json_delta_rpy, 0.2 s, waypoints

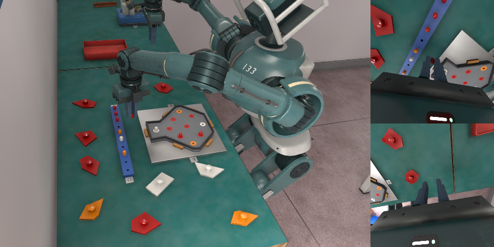R 329 -383 172, 0 0 -100, 1 -100 0, 22. L 471 -33 77, 1 0 -100, -94 -35 -1, 10. Base. Camera 588 813 762, -26 -72 -64, -96 28 8

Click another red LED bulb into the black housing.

{"right": {"position": {"x": 0.2, "y": 0.2, "z": 0.0}}, "left": {"position": {"x": -46.7, "y": 13.1, "z": 1.9}, "rotation": {"roll": 0.0, "pitch": 0.4, "yaw": 0.0}, "grip": 0.00}}
